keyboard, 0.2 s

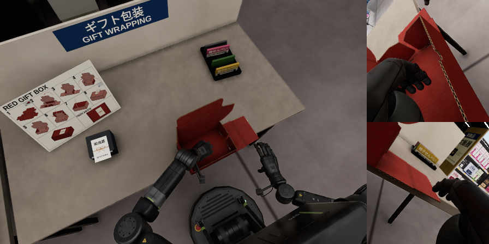R 390 1047 244, -11 85 52, -18 -53 83, 96, tips 15 -25 116, 21 119 117, 4 119 117, -13 119 114, -28 116 93. L 96 988 241, -9 99 11, -85 -2 -52, 64, tips 15 -7 124, 21 -86 126, 4 -86 125, -12 -86 122, -27 -88 109. Base. Camera 1818, 1 92 39, 100 -1 0

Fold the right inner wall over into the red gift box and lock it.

R> s1 L> f24 x1 little 0 -1 0
